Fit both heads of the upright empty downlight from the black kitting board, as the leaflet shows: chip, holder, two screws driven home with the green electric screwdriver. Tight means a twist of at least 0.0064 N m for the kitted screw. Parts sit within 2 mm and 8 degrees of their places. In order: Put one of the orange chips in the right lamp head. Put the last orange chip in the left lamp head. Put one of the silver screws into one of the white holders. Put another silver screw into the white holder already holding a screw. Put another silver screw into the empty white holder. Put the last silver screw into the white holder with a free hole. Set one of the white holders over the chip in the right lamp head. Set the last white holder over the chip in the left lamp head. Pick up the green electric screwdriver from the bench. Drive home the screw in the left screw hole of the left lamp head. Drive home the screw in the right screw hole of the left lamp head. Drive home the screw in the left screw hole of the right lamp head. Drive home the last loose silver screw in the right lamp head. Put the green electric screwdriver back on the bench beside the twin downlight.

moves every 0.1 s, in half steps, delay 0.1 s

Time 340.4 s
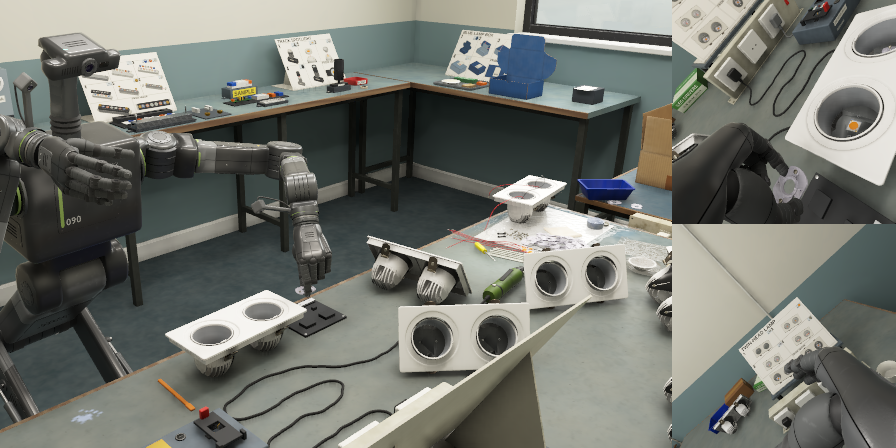C522 R417582517595521523523504403096t515488623i521606624m504606625r487607622l472604602e341643509 L484674595500600499474501597015t515474624i515432625m506456569r490459561l479460555e465632696

L429446441
L420452433
L426460438
L437470447
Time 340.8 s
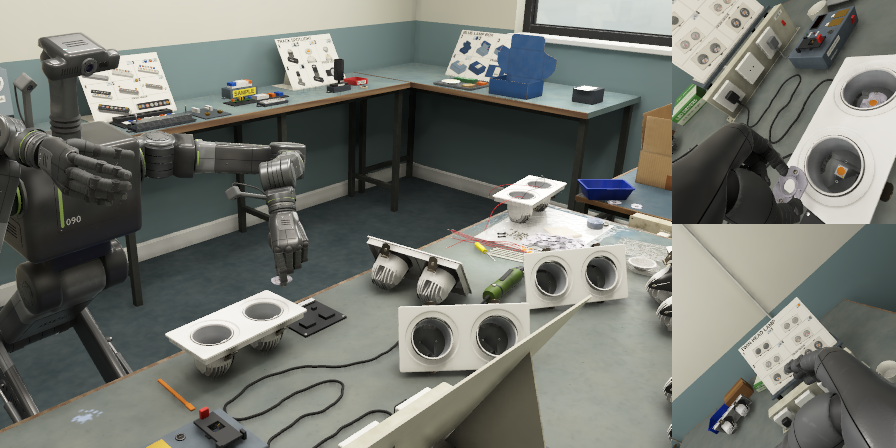C522 R417582517595521523522504403096t515488623i521606624m504606625r487607622l472604602e341643509 L471663583500600499474501597015t515474624i515432625m506456568r490459561l479460555e468629686

L452486463
L472496477
L487504492
hold
